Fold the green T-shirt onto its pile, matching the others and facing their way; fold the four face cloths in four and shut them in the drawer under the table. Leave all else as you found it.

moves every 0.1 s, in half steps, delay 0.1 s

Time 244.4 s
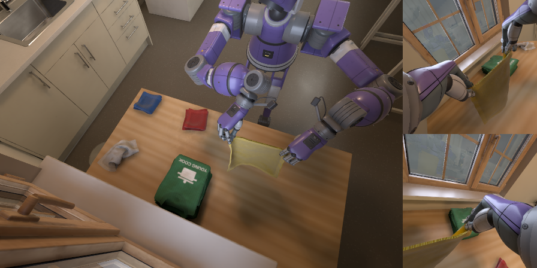C564 R513675330497595469414482453000t516544624i522553627m503551626r487547622e485663404 L559675313476597501573518566000t515459624i522449626m504454625r488453622e648662364

hold
hold
hold
hold
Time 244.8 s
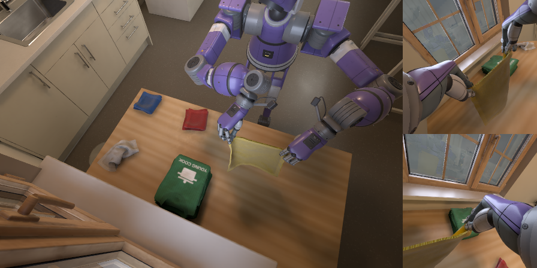C564 R513675330497595469414482453000t516544624i522553627m503551626r487547622e485663404 L559675313476597501573518566000t515459624i522449626m504454625r488453622e648662364

hold
hold
hold
hold
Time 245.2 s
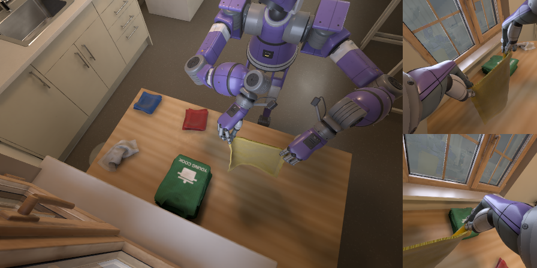C564 R513675330497595469414482453000t516544624i522553627m503551626r487547622e485663404 L559675313476597501573518566000t515459624i522449626m504454625r488453622e648662364

hold
hold
hold
hold
R492524485e494494503 L491522481
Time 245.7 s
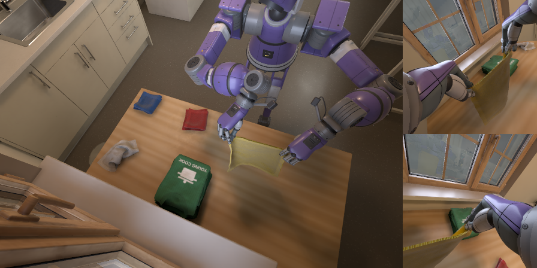C564 R513675330497595469414482453000t516544624i522553627m503551626r487547622e485663404 L559675313476597501573518566000t515459624i522449626m504454625r488453622e648662364

R486546470e489488505 L483546461
R486558470e491496505 L481560461502500500500
R491560481e495512505 L488562470
R499552496e497522506 L495552489
